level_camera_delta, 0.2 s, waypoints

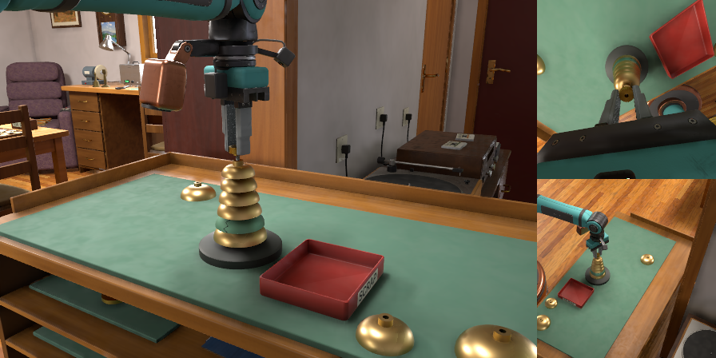R -51 151 701, 0 100 0, 61 0 -79, 23. Camera 341, 0 28 96, 100 1 0

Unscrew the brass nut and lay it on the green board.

R500500499500500500477
